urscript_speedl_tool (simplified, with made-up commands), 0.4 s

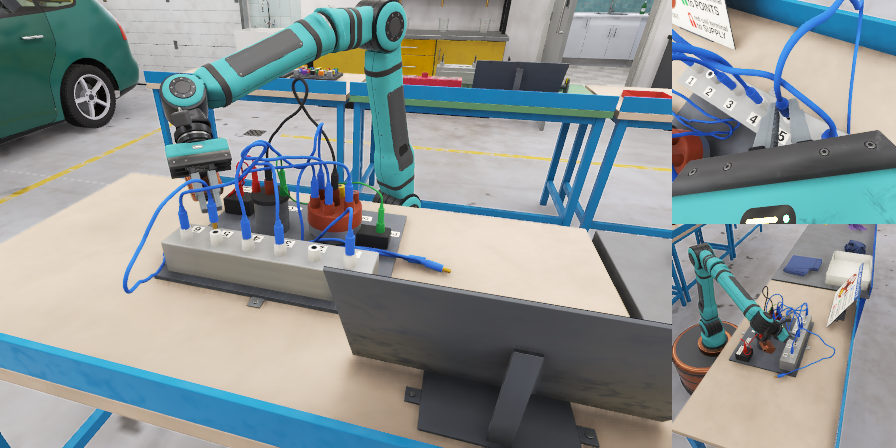R -229 336 651, 31 66 -68, -91 0 -41, 14. Base. Camera 485, 0 50 87, 100 0 0

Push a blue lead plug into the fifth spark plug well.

speedl(in_tool([-0.027, -0.002, 0.024, 0.00, 0.00, 0.00]), a=5)
rq_move(254)
set_base([0.000, 0.000, 0.000])
